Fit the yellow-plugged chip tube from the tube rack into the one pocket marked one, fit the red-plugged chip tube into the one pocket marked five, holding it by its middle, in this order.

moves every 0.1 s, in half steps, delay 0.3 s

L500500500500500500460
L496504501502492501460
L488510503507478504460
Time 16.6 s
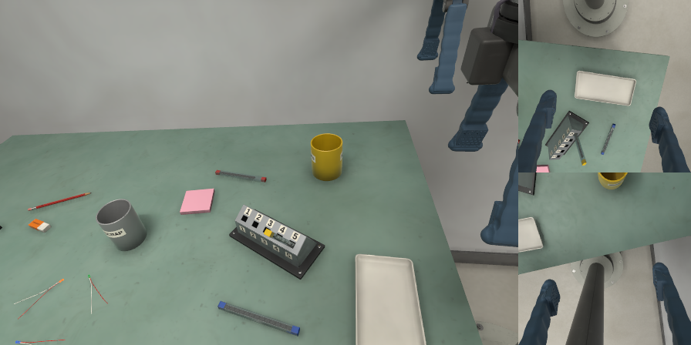C540 R567566381500600500523500597124e606520452 L550566310500600500477500403124e546520229

L476518504514458507500
L464526506522436511460
L456534508530420511460
L451540509536408509462
L447542510541404505500
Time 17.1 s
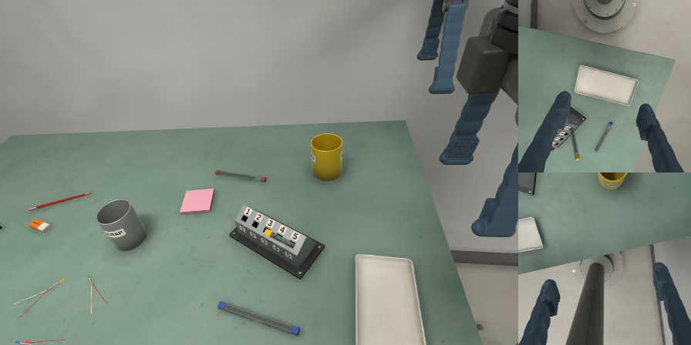C540 R567566381500600500523500597124e606520452 L547568311496600506496506400084e546524226

L444542509546402500500
L444540509549402497500
L444540509552404492500
L445540511555406489500
L445540511558408484500
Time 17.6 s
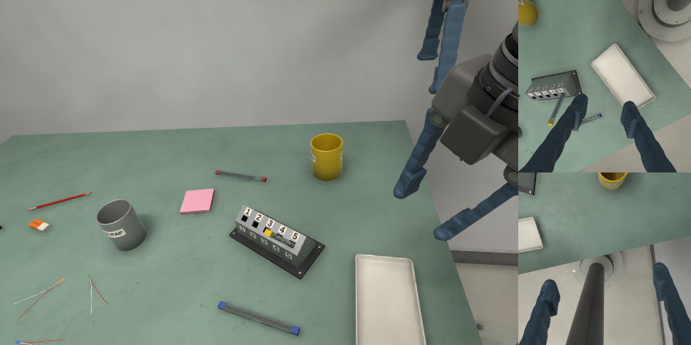C540 R567566381500600500523500597124e606520452 L536576313482595527557532424046e550538216

L446540508561410479500
L446540508562414477500
L446540508565418474500
L446540508568420469500
L446540508572424466500
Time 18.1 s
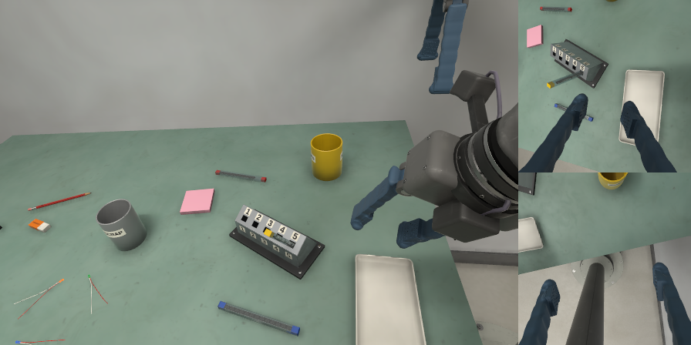C540 R567566381500600500523500597124e606520452 L525585315469583546591540491046e559552205

L444540509573428464500
L444540509574432459500
L446540508577436456500
L447540512575442457500
L446542517571450458500
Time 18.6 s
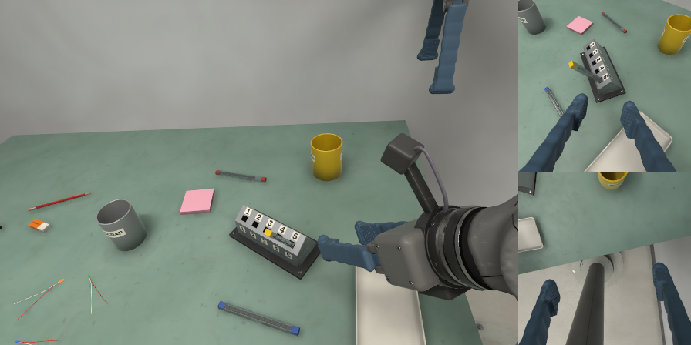C540 R567566381500600500523500597124e606520452 L514593317457565563585506552046e569562198

L447540527559462465500
L448540537545472473500
L455536541527484484500
L463530541514492492500
L475520530
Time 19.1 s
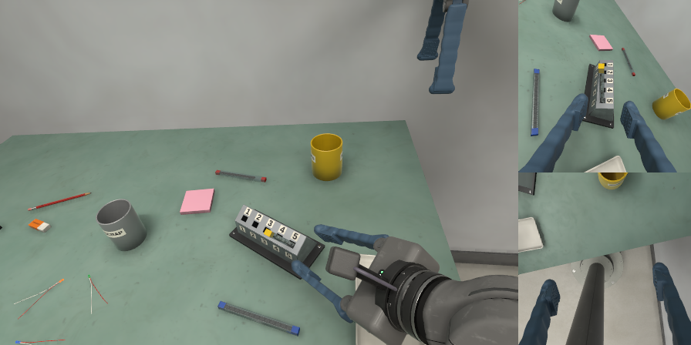C540 R567566381500600500523500597124e606520452 L503601321450546573559456568046e574576199

hold
hold
hold
L499502502
L494506510
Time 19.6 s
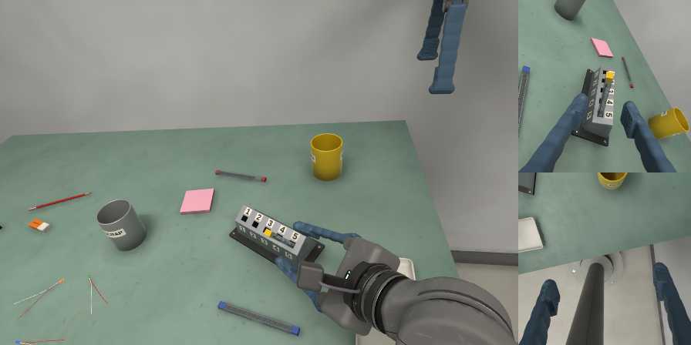C540 R567566381500600500523500597124e606520452 L498605327449543574555450567046e572583205

L487512520
L479518530
L473522538
L474522540
L476520533
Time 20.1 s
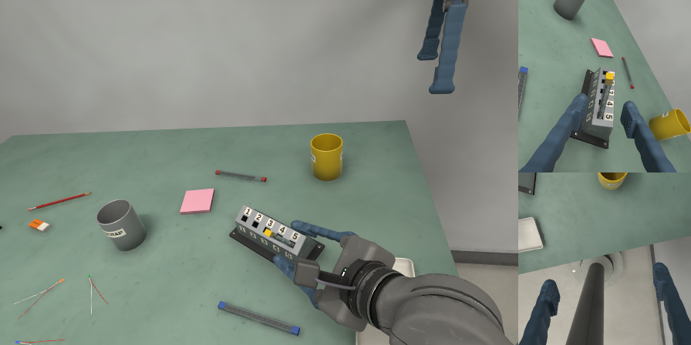C540 R567566381500600500523500597124e606520452 L496607329449543574555450567046e570586208

L485512521
L492506510
hold
hold
hold
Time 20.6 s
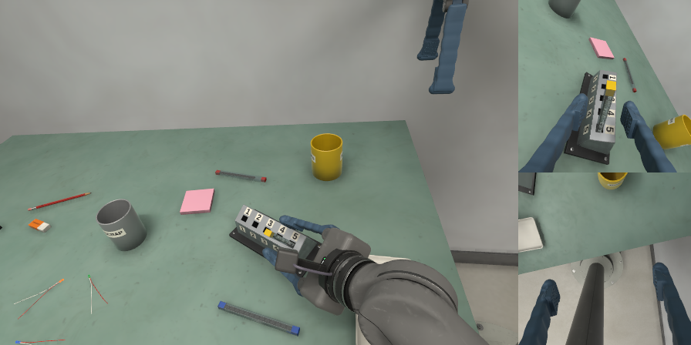C540 R567566381500600500523500597124e606520452 L492610335449543574555450567046e567590215

L500500500500498500460
L500500500500498500460
L500500500500500500460
L500500500500500500460
L500500500500500500480
hold
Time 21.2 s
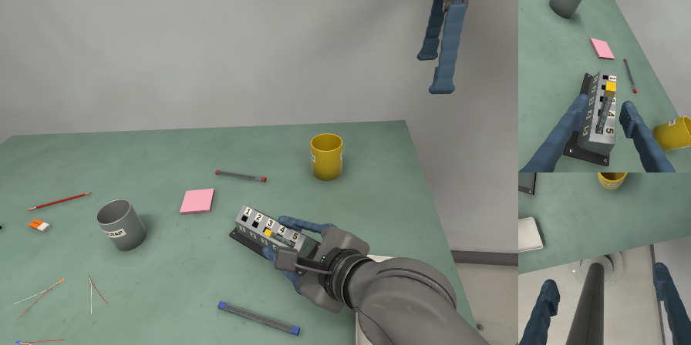C540 R567566381500600500523500597124e606520452 L492610336448543574554450567020e567590215

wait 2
L496492495
L493482489
L488468485e490470486
L485458481
L482450480
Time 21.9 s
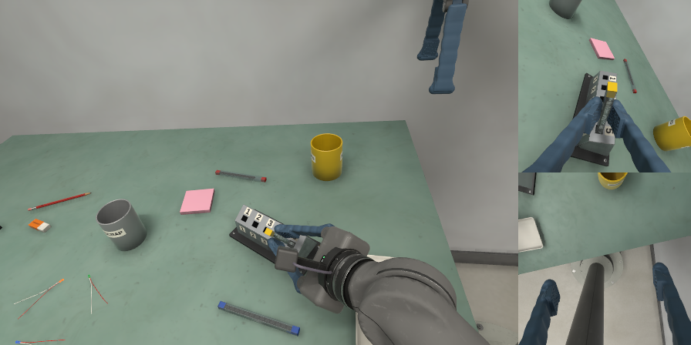C540 R567566381500600500523500597124e606520452 L492609335448543574554450567008e567590215

L482450478
L475452484
L467458494
L451470517
L436482540
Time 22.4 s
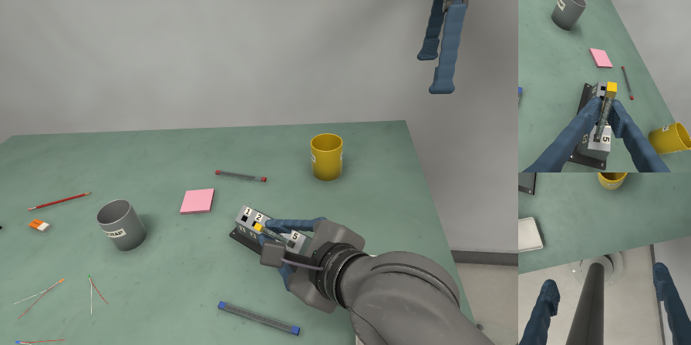C540 R567566381500600500523500597124e606520452 L488600331448543574554450567008e565583212

L423494558
L415500569
L417504570
L427508566
L448514552
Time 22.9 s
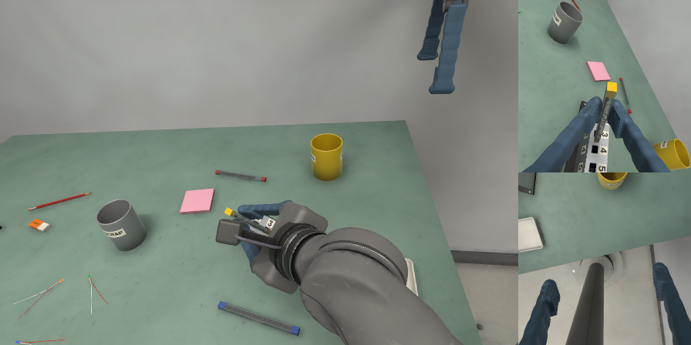C540 R567566381500600500523500597124e606520452 L475596339449543574555450567008e556583223

L469516538
L487514520
hold
L499504502
hold
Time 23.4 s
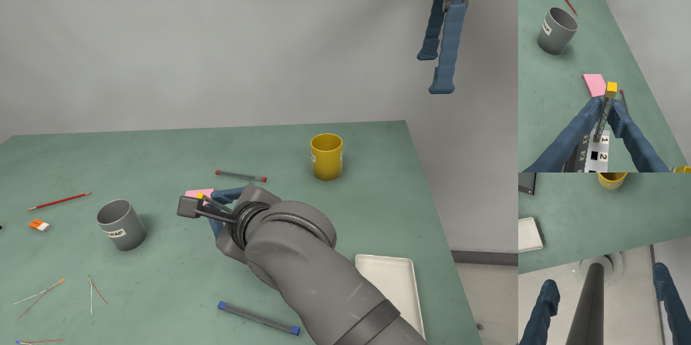C540 R567566381500600500523500597124e606520452 L465598349449543574555450567008e550584236

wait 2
L501504502500502500500
L501506504
L501510504
L504510505500502500500
L504510505
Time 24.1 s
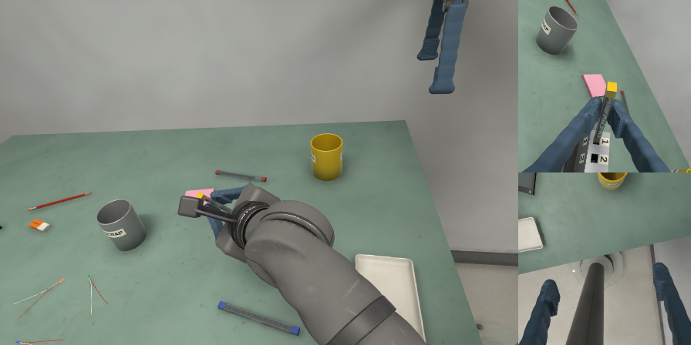C540 R567566381500600500523500597124e606520452 L465599349449543574555450567008e550585237

L504510505
hold
hold
hold
L500500500
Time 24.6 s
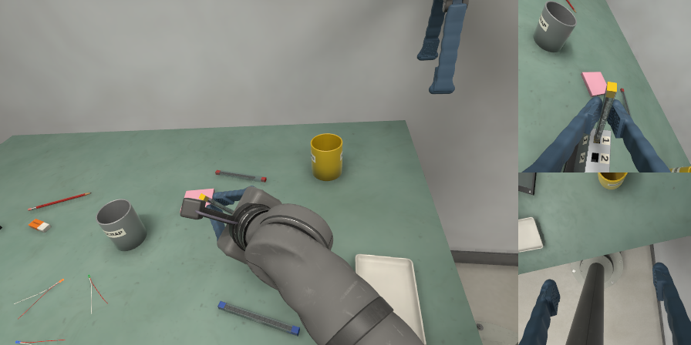C540 R567566381500600500523500597124e606520452 L465601351449543575555450567008e550586237

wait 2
L502506501
L505514505
L509524510
L510530514
L512534515
L512534515
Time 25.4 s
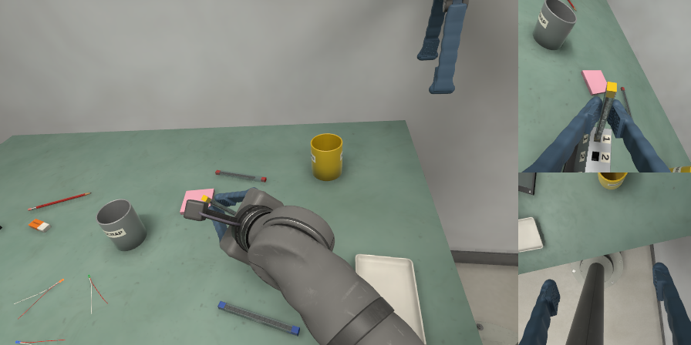C540 R567566381500600500523500597124e606520452 L466603351450543575555450566008e550587238

L512530513e505512505
L509524510
L504516507
L503508503
hold
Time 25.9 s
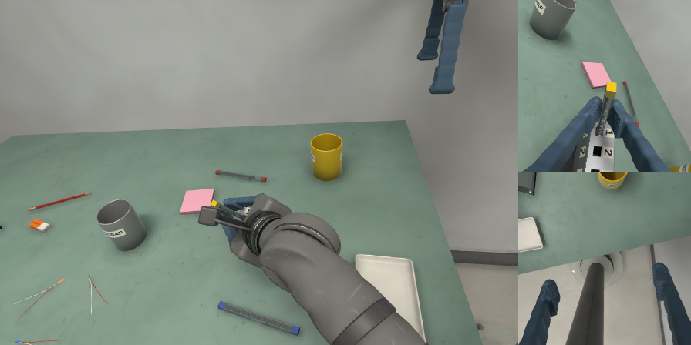C540 R567566381500600500523500597124e606520452 L468609354449543575555450567008e552590239

hold
L500502500500500500538
hold
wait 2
L500500500
hold
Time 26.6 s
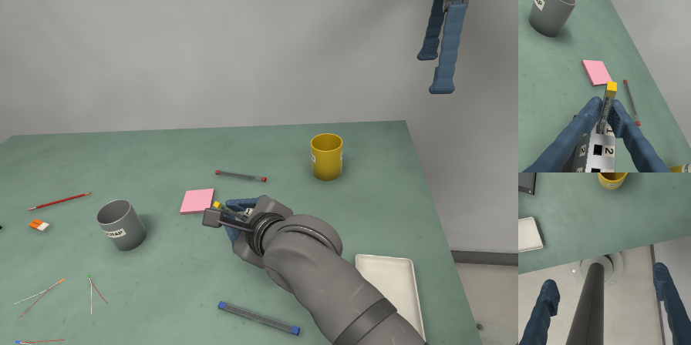C540 R567566381500600500523500597124e606520452 L469610355449543575556450566008e552590239

L501496498
L511488487
L525476470
L543460451
L554448438
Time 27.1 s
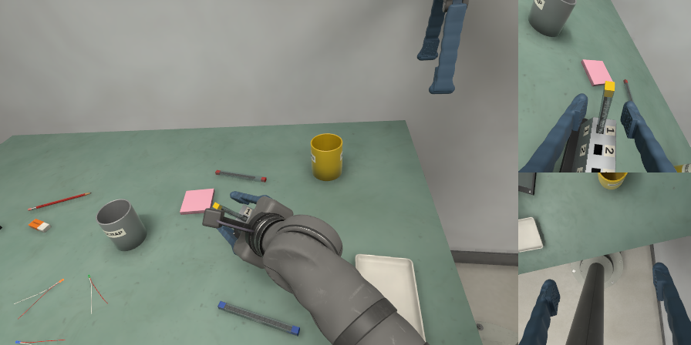C540 R567566381500600500523500597124e606520452 L469610354449543575556450566046e552590239

L554448440
L546458448
L528472467
hold
hold
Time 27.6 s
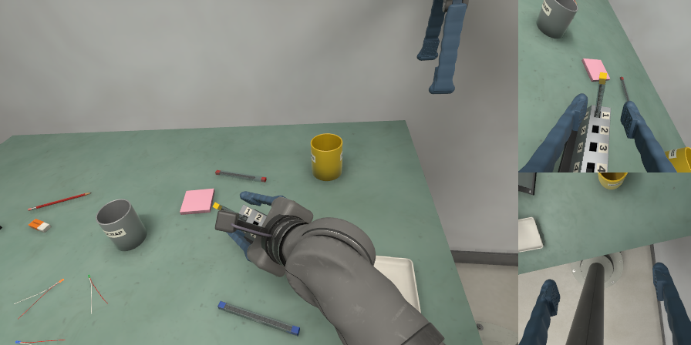C540 R567566381500600500523500597124e606520452 L478602344449543574555450567046e557587226

L502500499
hold
hold
R486504504501514502460 L514494492493500498500
R469508508501532504460 L531484485488500493500
R444514515502556508460 L556472477477500485500
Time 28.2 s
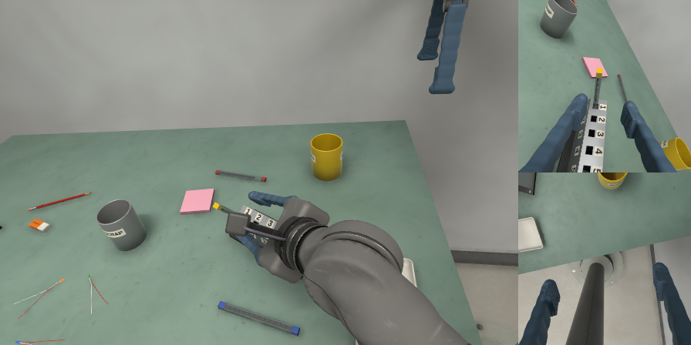C540 R567566381500600500523500597124e606520452 L480599341449543575555450567046e558586223

R425518520501576512460 L577464469471500479500
R409522523500592516460 L595456460464500473500
R399526525499602519462e474534486 L607450452459500470500
R393526527498608521500e471540483 L615446450454502469500
R390528530496610522500e468544482 L619444449452502467500
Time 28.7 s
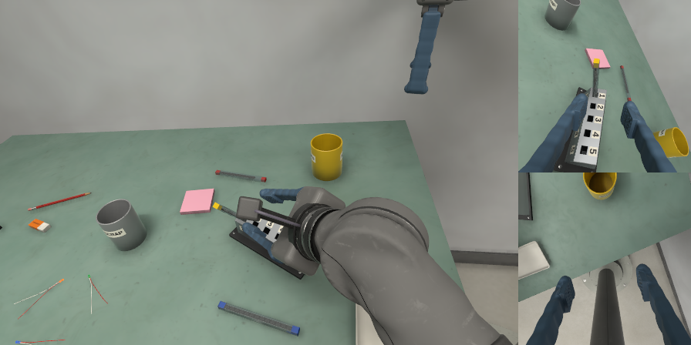C540 R558568383496600501553501585084e604522451 L490595337453556569552454572046e555577219

R390526530492610525500 L620444447452502467500
R390528530490610525500 L620444447452502467500
R391526527486610526500 L615448450456502468500
R389526528485610527500 L606450455459500470500
R392528529481608530500e475536476 L585458462466500474500
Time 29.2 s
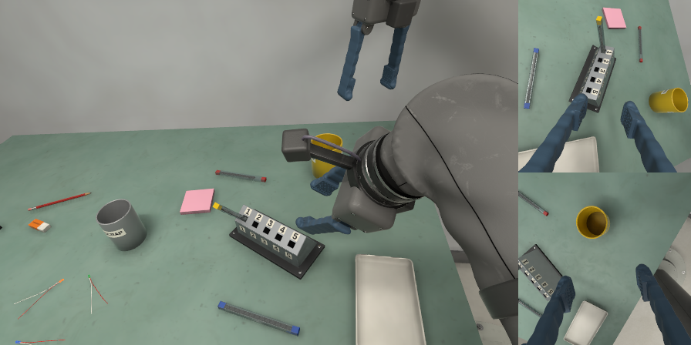C540 R537574389485599506596513525066e597531447 L513584327467582547543469584046e549557220

R390528530479608530500e477522475 L565468472472500481500
R390526530477606531500e479514475 L541480483
R389526528473606532500e476514471
R389526528472604533500e475514469
R391526527470604535500e475514468 L502500499
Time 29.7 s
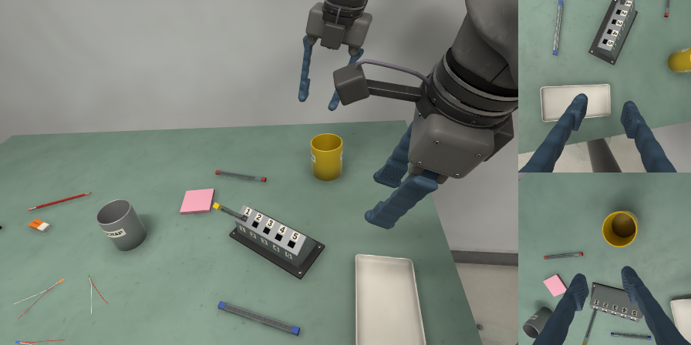C540 R514579395474596510582528449046e592537441 L531575319482595525539483590046e544543225

R391526527466602536500e474512464 L500500500499500498500
R391526527464600537500e473512460
R397530526464594535500e472520458
R405538526467584532500e474522457
R422550519472566526500e477534463
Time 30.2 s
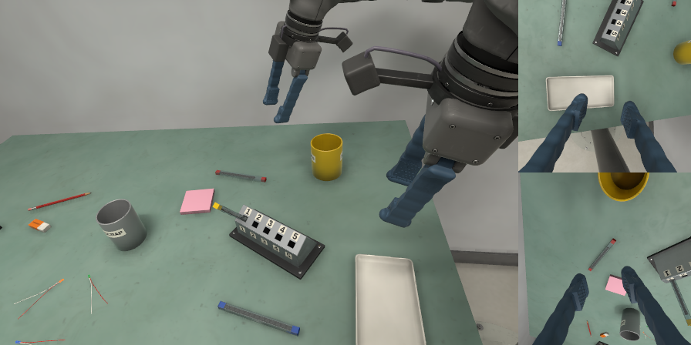C540 R492585401462591515518523405046e586539434 L533574318484596523539485591046e544543226

R438564517481546520500e484534471
R458580512487528514500e490538480
R472592510
R479598506
R483602505
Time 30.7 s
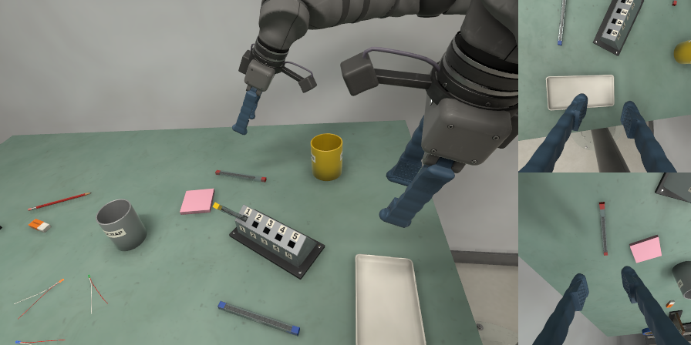C540 R475594405455587518466502406046e581545426 L533574318484596523539485591046e544543226

R485598504
R487590506
R489574505
R493556504
R497534503
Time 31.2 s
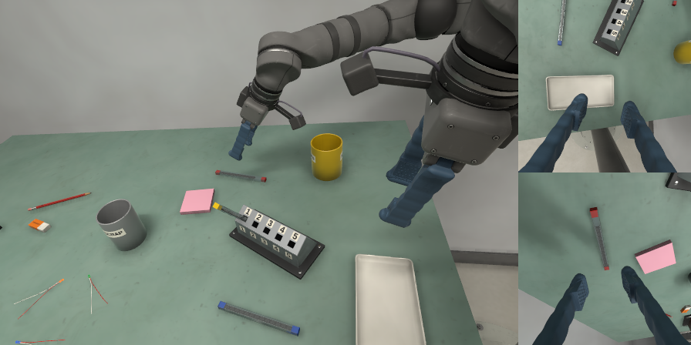C540 R471614407454587518463500407046e580555422 L533574318484596523539485591046e544543226

R498516501
hold
hold
hold
R496506501500500500480
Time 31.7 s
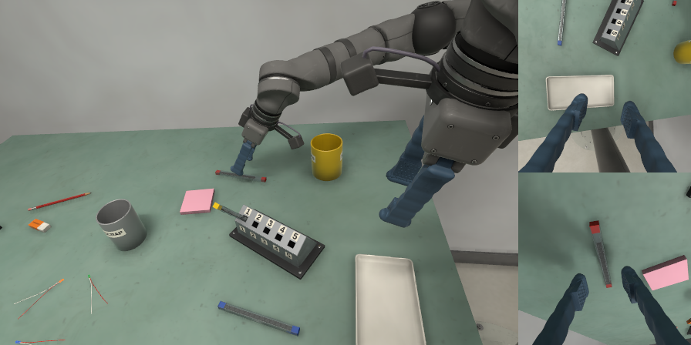C540 R470623407453587518463500407046e580559420 L533574318484596523539485591046e544543226

R492514502
R486524504
R483532505
R481536507
R481538507
R483532507502500499500
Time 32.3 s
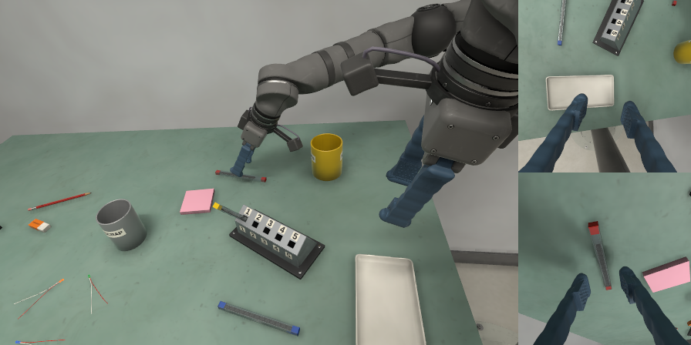C540 R468626408454587518463500407026e579561417 L533574318484596523539485591046e544543226

R486526504
R490516503
hold
hold
hold
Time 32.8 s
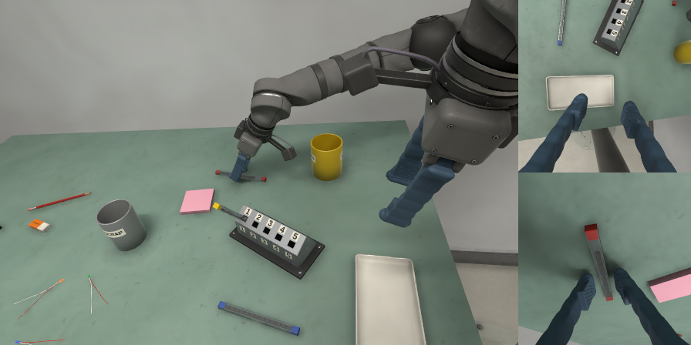C540 R465632409454587519463500407026e577563409 L533574318484596523539485591046e544543226

R499502502500500500500
hold
hold
hold
R500502500500500500474
hold
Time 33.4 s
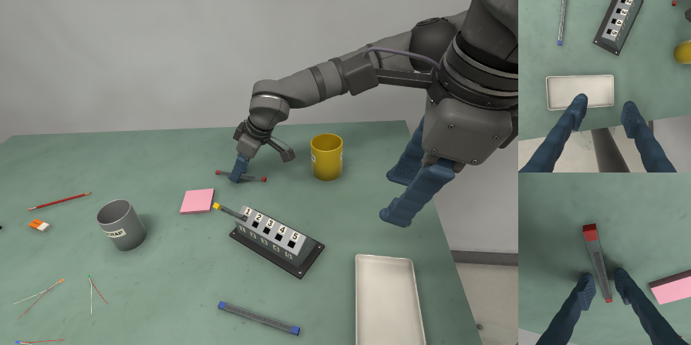C540 R465633409454587518463500407026e576564409 L533574318484596523539485591046e544543226

hold
hold
hold
hold
hold
hold
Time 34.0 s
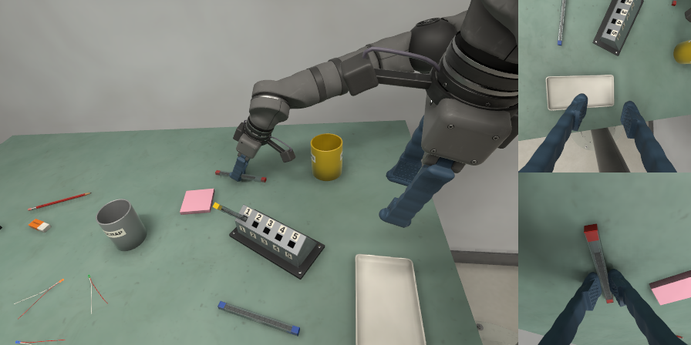C540 R465633409454587518463500407010e577564409 L533574318484596523539485591046e544543226

R500488500
R500472500
R502450491496506501500
R507436479488512501500
R515426455476526502500
R522422430462540504500
R533422400449554502500
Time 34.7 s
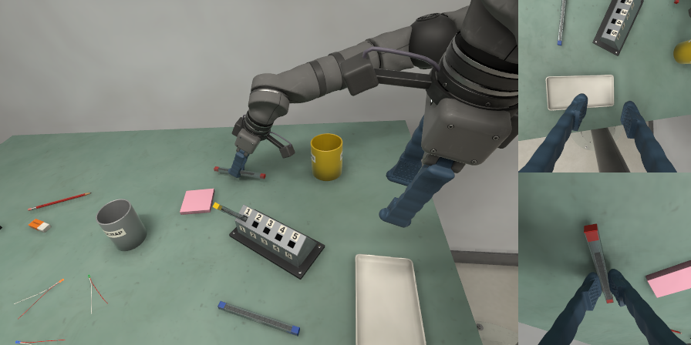C540 R465627408454587518461498408010e577561411 L533574318484596523539485591046e544543226

R538424382438564500500
R543426368433572497500
R544430366432576494500
R545438361431578490500
R545448359429578484500
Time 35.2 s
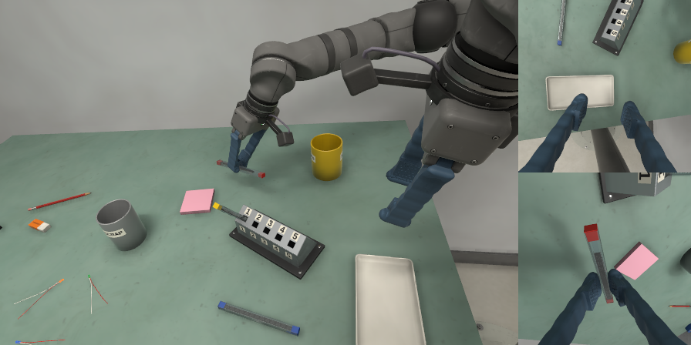C540 R471611389456590504431469434010e578556416 L533574318485596523539485591046e544543225

R546462357428580480500
R546474355429582476500e493524467
R548484354432582471500
R548492354433582466500
R545498368439574467500e497542457
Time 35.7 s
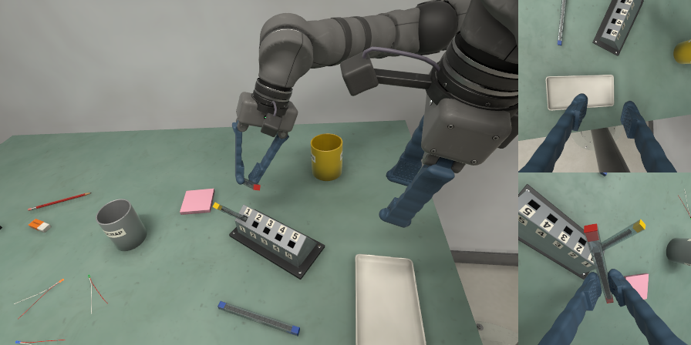C540 R480601360461590483408460500010e576558412 L533574318485596523539485591046e544543226

R542506387445566467500e499540467
R536514420460548474500
R531524452472534481500
R521528480485518490500
R514526498
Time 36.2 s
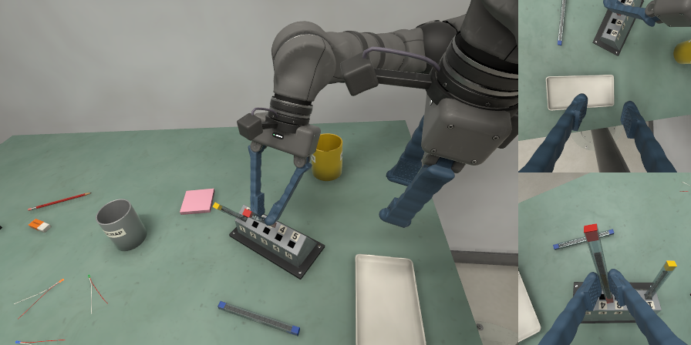C540 R489601335467588464418492557010e576565405 L533574318484596523539485591046e544543226

R507518504
hold
hold
hold
R502506501
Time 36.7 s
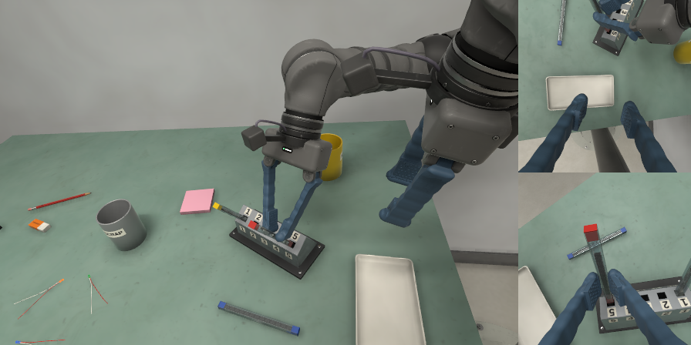C540 R492605333468587461423500563010e578570406 L533574318484596523539485591046e544543226

R503510503
R505512505
R504510505
R504510505
R504510505
hold
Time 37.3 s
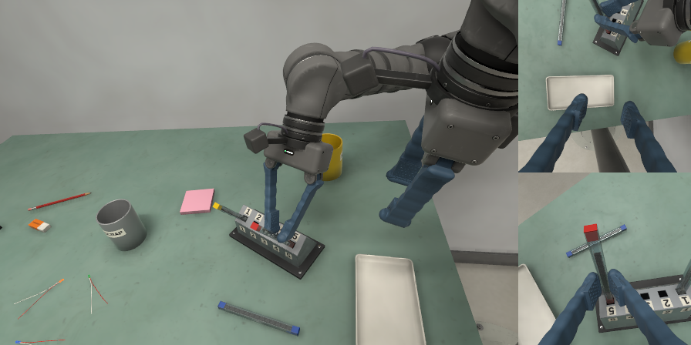C540 R493607333468587461422500563010e578572406 L533574318484596523539485591046e544543226

hold
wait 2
R503508503
R504514507
R509524510
R510528514
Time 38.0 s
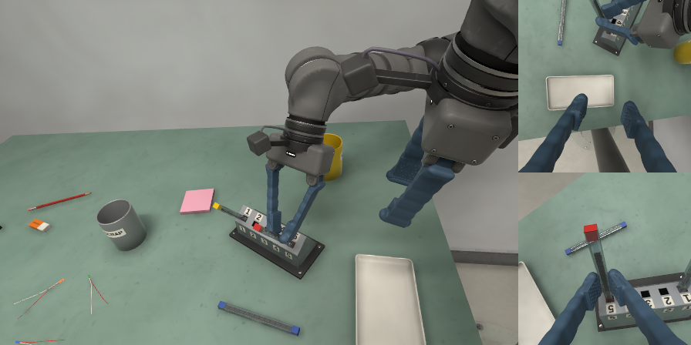C540 R493608334468587461422500563010e579573407 L533574318484596523539485591046e544543226

R512534515
R512534515
R512530513
R509524510
R504514507
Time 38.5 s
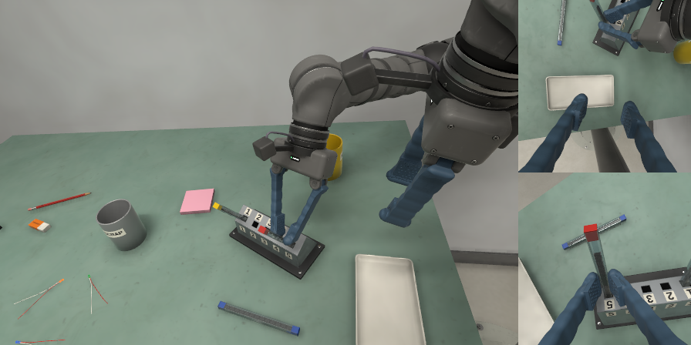C540 R495613336468587461422500563010e581577410 L533574318484596523539485591046e544543226

hold
hold
R501504502500500500536
hold
hold
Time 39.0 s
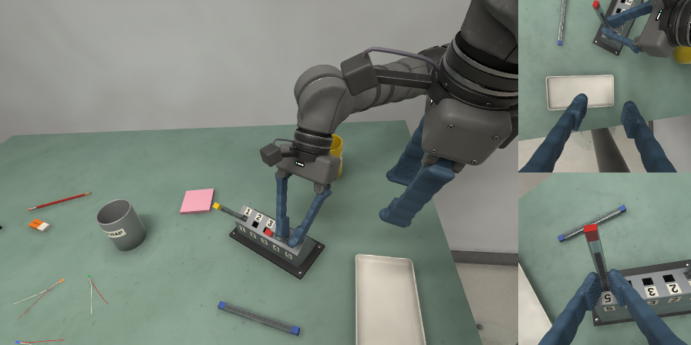C540 R496617338468586461422500563010e583579411 L533574318484596523539485591046e544543225

hold
hold
hold
R502498501
R508486508
R515472519
